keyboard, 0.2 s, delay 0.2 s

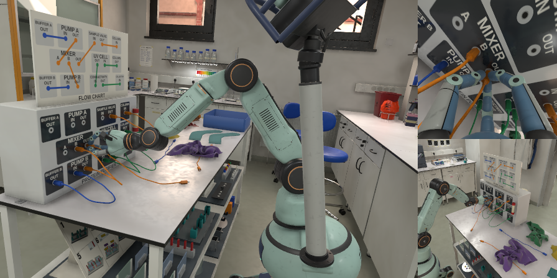R -396 307 944, -93 24 26, 12 -49 87, 7, tips 0 -12 146, 8 5 145, -11 6 146. Base. Camera 455, 2 25 97, 100 -8 0

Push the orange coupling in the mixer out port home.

> a1 z37 index 0 0 -1
